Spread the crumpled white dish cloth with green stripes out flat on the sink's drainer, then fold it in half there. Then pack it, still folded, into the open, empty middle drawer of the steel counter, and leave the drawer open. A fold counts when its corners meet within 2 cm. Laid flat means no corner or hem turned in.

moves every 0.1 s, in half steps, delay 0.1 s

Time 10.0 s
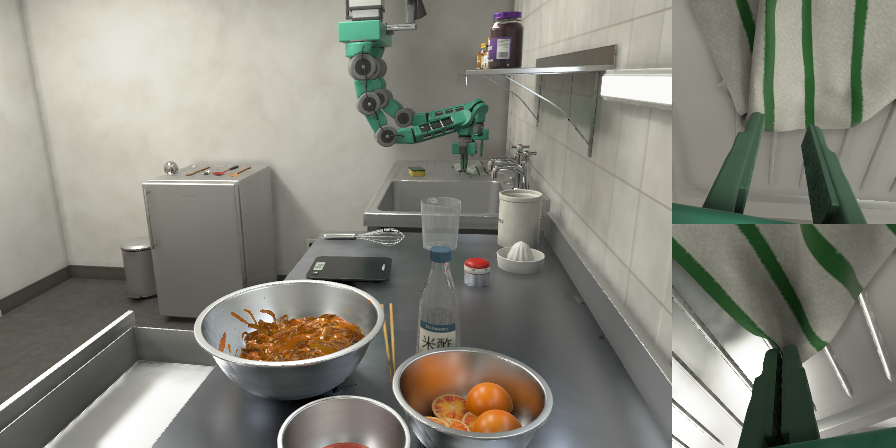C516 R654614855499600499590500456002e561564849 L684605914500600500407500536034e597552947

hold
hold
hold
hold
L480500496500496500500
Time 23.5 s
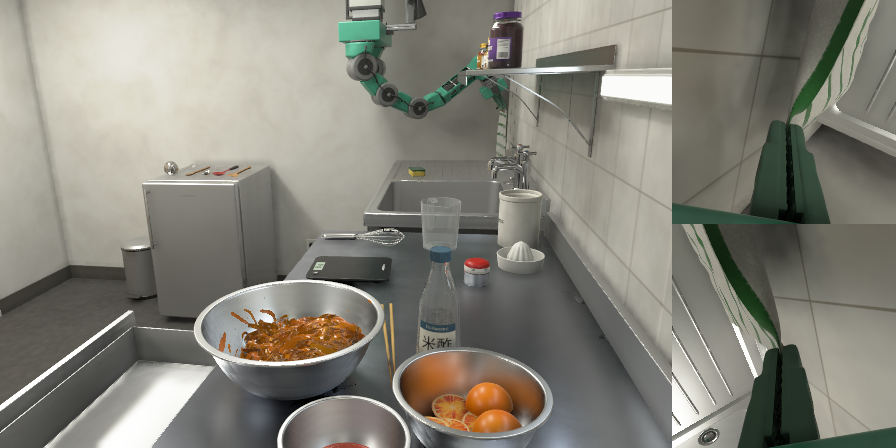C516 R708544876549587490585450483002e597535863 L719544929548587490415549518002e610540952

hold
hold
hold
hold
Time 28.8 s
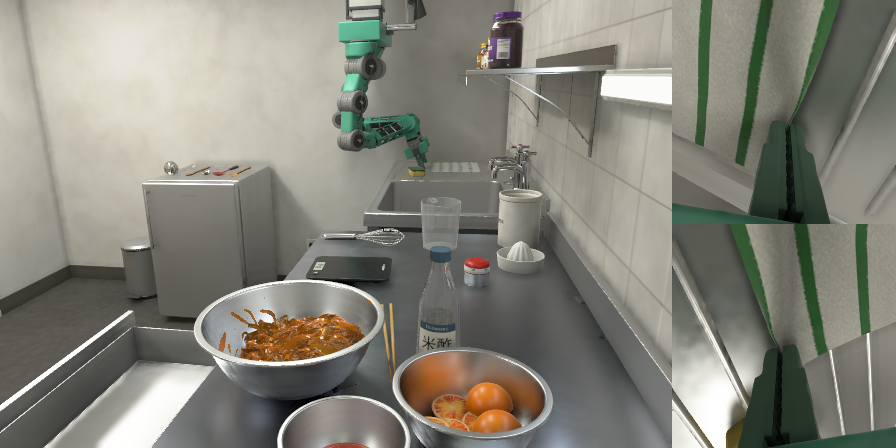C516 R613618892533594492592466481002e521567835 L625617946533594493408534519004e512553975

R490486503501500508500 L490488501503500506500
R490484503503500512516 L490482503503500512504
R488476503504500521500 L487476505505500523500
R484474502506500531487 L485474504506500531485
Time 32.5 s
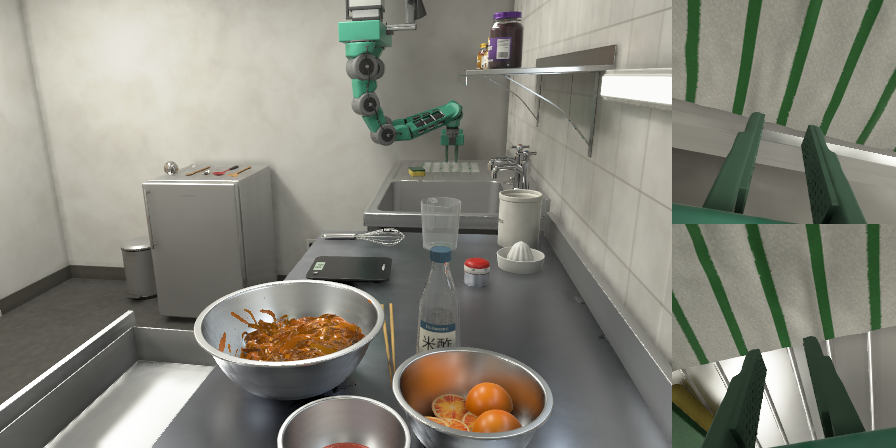C516 R649607884499600499598501480034e559563855 L662607947499600500402499521034e568563961

R616500478 L618500476
R614500478 L616500478
R599500480 L601500478
R576498485 L577500483
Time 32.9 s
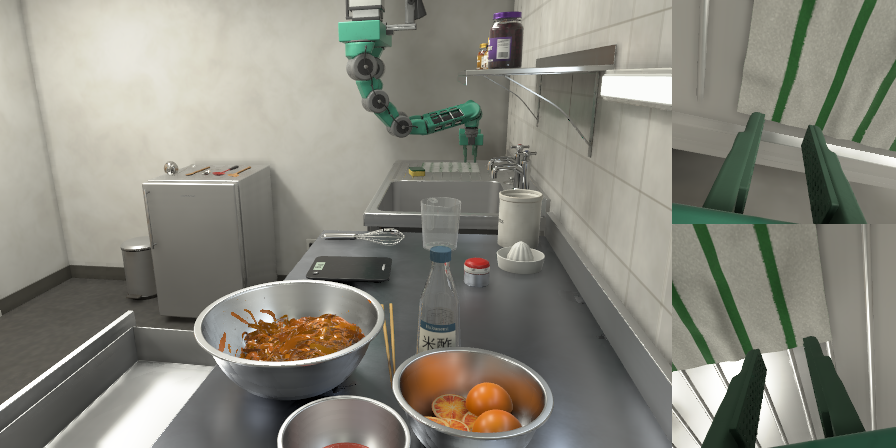C516 R671607880499600499598501480034e578555858 L684607943499600500402499521034e590557958

R545502491 L546502489
R520502498 L521504496
hold
hold
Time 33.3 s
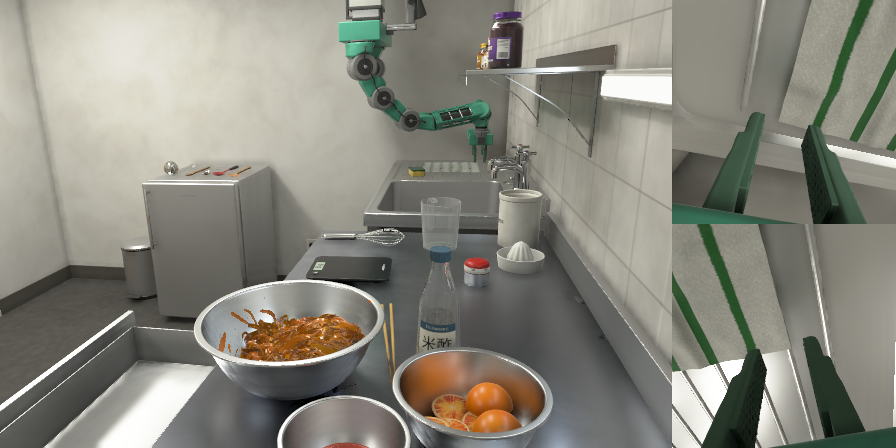C516 R679607878499600500598501480034e587548858 L693607940499600500402499521034e600552956

hold
R498510500 L498510498
R496522500 L494520497
R492540499 L493538495
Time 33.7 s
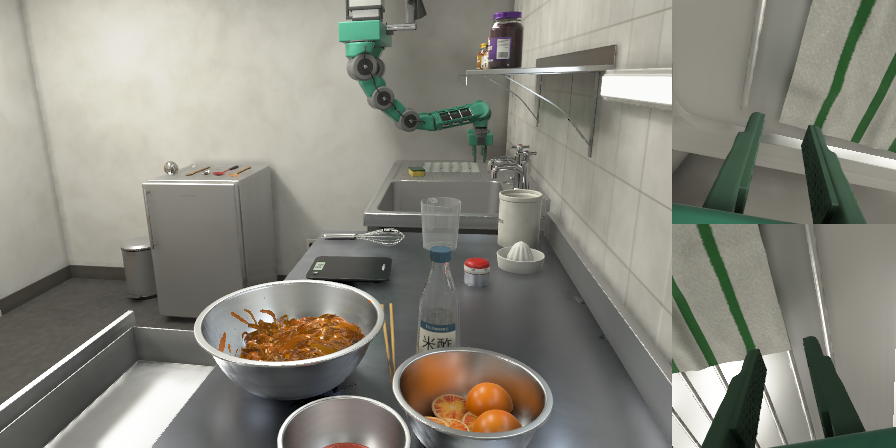C516 R679608878500600500598500480034e587548858 L693608940499600500402499521034e600552956

R494548499 L495548495
R496544500 L496546498
R500532500 L498534500
R500518500 L500516500
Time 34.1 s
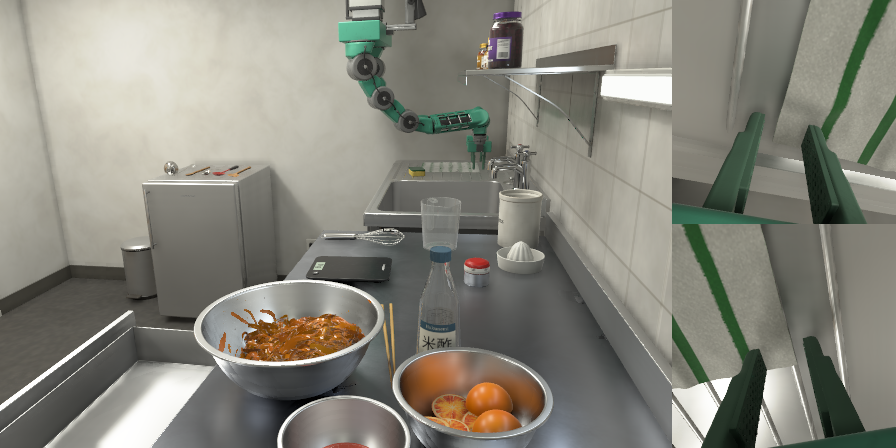C516 R678616878499600499598501480034e586550858 L691616940499600500402499521034e599554956

hold
hold
hold
L500502500
R500504500 L500506500
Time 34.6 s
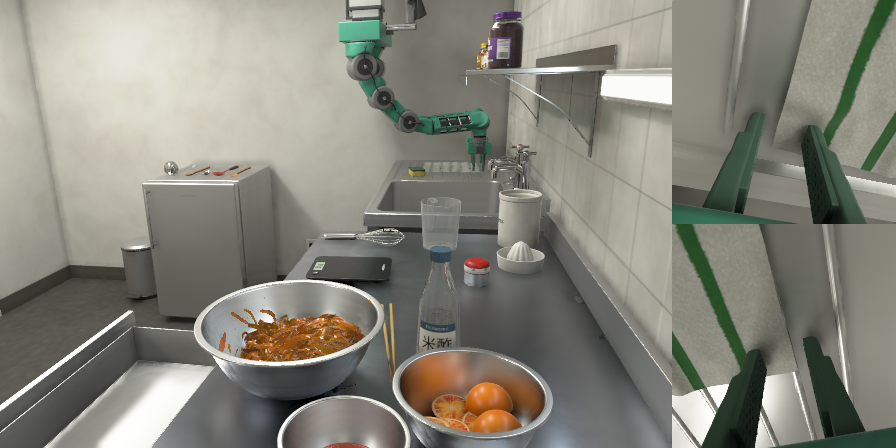C516 R678618878500600499598500480034e586550858 L691618940499600500402499521034e599554956

R500510500 L500510500
R500514500 L500510500
R500498500 L498500500
hold
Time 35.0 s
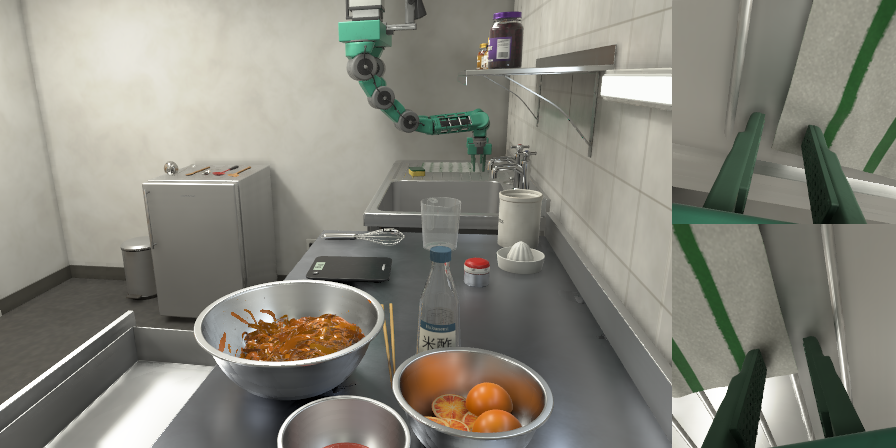C516 R678619878500600500598500480034e586550858 L692618940500600500402500521034e599554956

hold
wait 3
R500502500500500500493 L500504500500500500493
R500504500500500500486 L500506500500500500486
R496506500 L496508502
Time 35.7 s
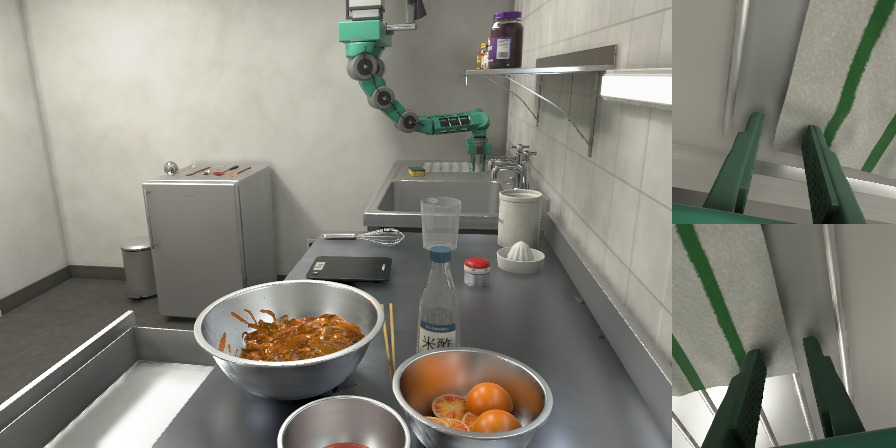C516 R678618878500600499598500480034e586550858 L691618940499600500402499521034e598554956

R492506501500500500481 L492508501500500500480
R490506503 L488510503
R492504503500500500491 L490508503500500500480
R492502501 L492508501
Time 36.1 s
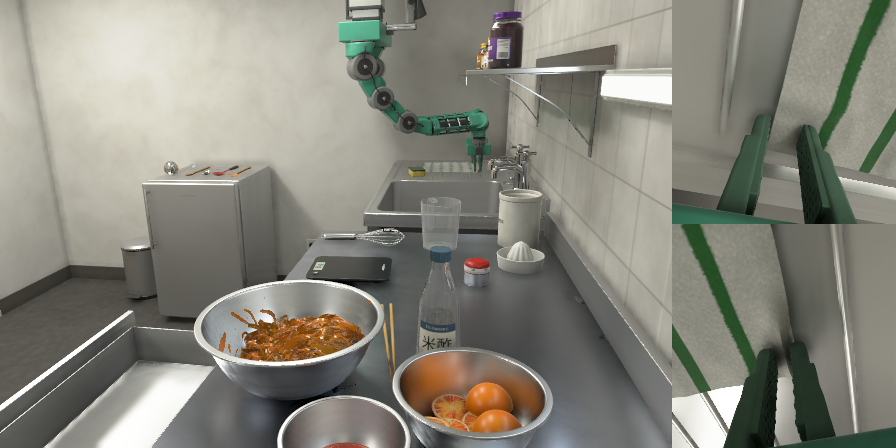C516 R677619878500600500598500480014e585551858 L690619940499600500402499521021e598555956

R492504501500500500495 L492506501500500500494
R492504501 L490506501
R492504503 L490506503
R490504503 L490506503500500500495
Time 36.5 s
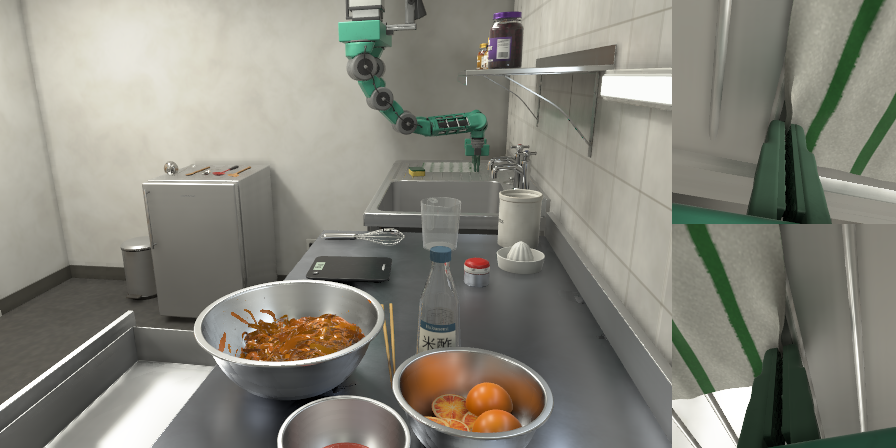C516 R675620878500600499598500480003e583552858 L689620940499600500402499521003e596556956

R490506501 L488506503
R492506501
hold
hold
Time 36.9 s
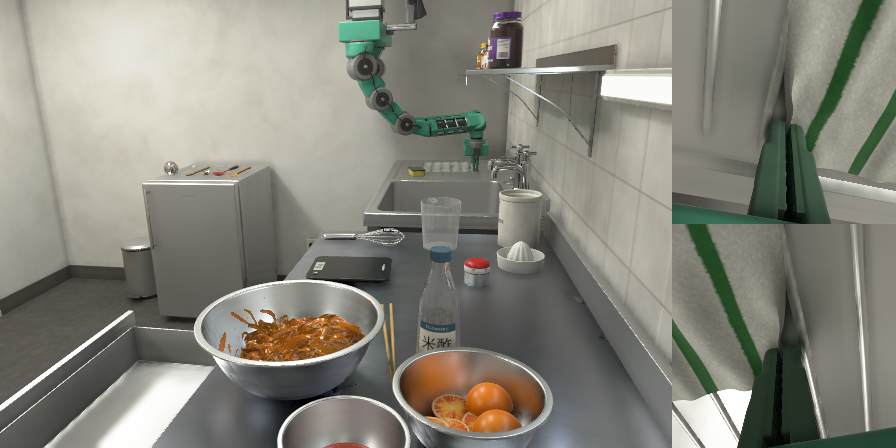C516 R674620879500600499598500480002e582553858 L688620941500600500402500521003e594557957

hold
R488496501 L490498501
R480484502500502500500 L479486504
R467462506 L467464508498500500500
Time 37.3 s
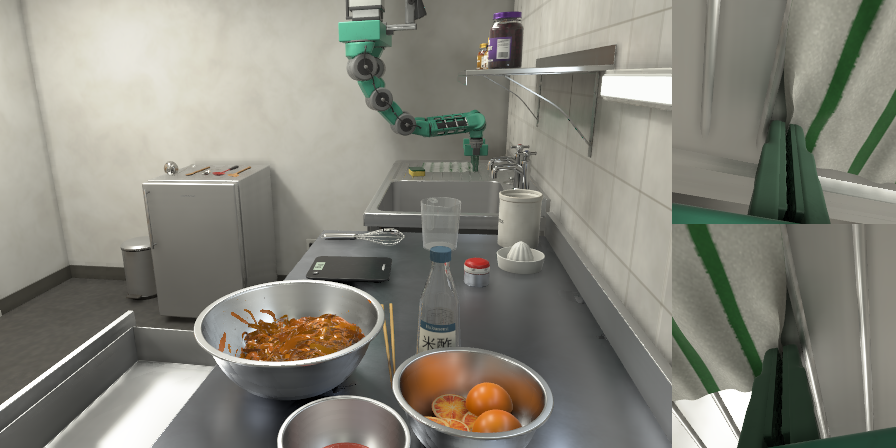C516 R674620879500600499598500480002e582553858 L687620941500600500402499521002e594557957

R458444511500502498500 L456444511498500498500
R444434515500502496500 L444432513498500496500
R432432516499502492500 L432430516499500492500
R423428517497500488500 L423430517497500488500
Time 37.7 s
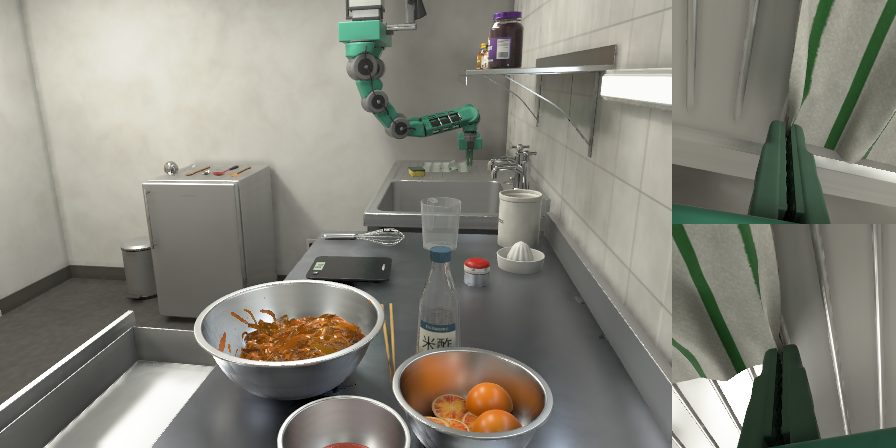C516 R666611881501600500598499479002e574557857 L679611942501600499402502521002e586559958

R421430519496500485500 L421432519498500486500
R419438520494500481500 L419438518496500481500
R417450520495500477500 L417450520495500477500
R411472519493500475500 L411474521495500475500
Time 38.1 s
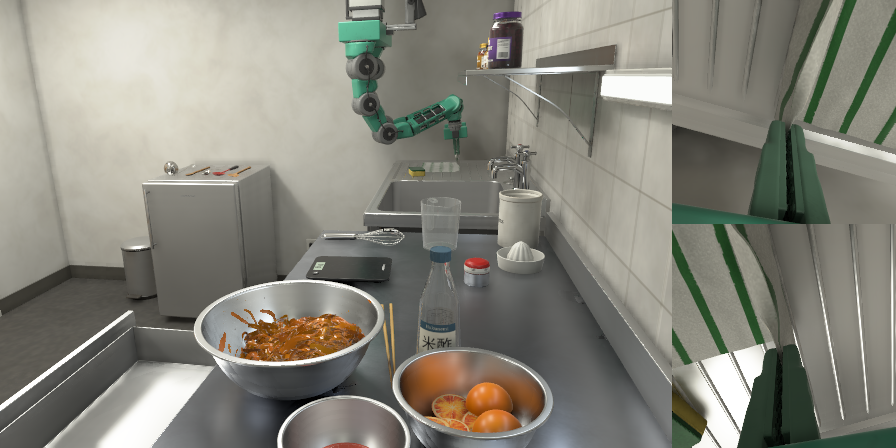C516 R651597884512599498597488479002e559563856 L665597946512599497403512521002e568563961

R411498519493500475500 L409498521495500475500
R415522520495500477500 L413520520495500477500
R419540518496500481500 L419538518494500479500
R429552518498500486500 L430552514496500483500
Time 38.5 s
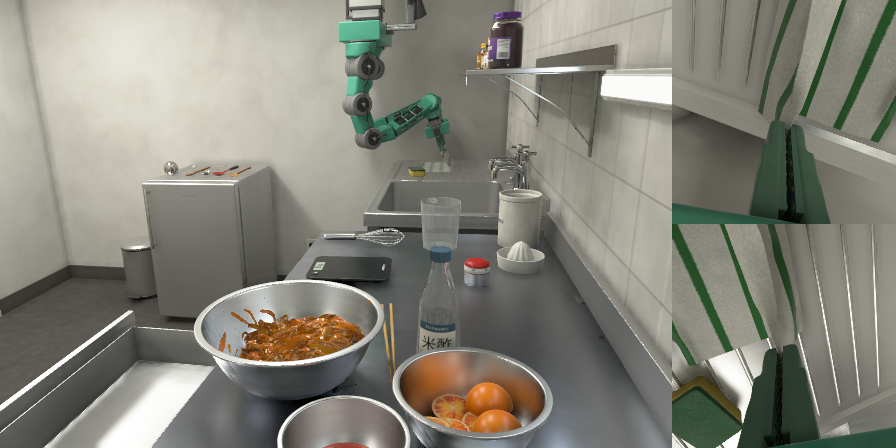C516 R634595888528596494594471480002e539567849 L647595950528596494406528520002e540563965

R438558515497500488500 L436558512497500488500
R448558512497500492500 L446558512499498490500
R454554511499500494500 L456552511499498492500
R465548510501500494500 L467546508499500494500
